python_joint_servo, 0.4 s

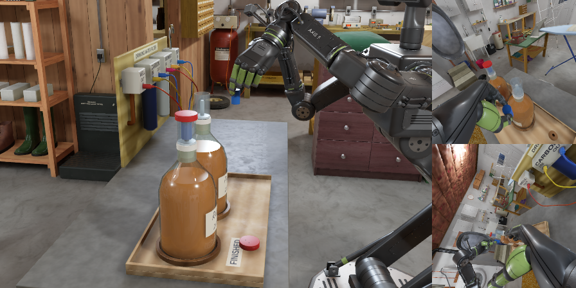R joints 44 22 1 119 -97 77 -82, 444 -85 411, -15 98 16, 93 19 -32, 96, tips 15 -12 123, 21 106 124, 4 106 125, -13 107 122, -28 104 102. L joints 102 47 -72 100 59 -107 106, 555 271 336, 33 -20 -92, -53 -85 -1, 9, tips 15 -29 124, 16 -61 126, 7 -46 62, -10 -42 56, -22 -42 51. Torso joints 343. Camera 600 1366 585, 0 -94 -34, -100 -1 1
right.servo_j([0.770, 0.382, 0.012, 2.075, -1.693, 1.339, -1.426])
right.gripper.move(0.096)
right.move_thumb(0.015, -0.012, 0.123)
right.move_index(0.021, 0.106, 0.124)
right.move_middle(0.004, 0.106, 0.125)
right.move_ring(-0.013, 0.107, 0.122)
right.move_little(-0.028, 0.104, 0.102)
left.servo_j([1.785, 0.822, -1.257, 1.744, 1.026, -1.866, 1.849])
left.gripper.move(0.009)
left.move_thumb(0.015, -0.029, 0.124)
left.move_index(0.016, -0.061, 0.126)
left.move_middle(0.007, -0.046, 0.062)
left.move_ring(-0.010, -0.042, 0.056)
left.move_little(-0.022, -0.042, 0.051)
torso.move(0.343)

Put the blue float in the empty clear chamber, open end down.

right.servo_j([0.762, 0.382, 0.014, 2.078, -1.692, 1.337, -1.431])
left.servo_j([1.862, 0.731, -1.281, 1.416, 0.970, -1.808, 1.682])
left.gripper.move(0.000)
left.move_thumb(0.016, -0.040, 0.121)
left.move_index(0.017, -0.050, 0.122)
left.move_middle(0.007, -0.045, 0.063)
left.move_ring(-0.010, -0.043, 0.056)
torso.move(0.345)
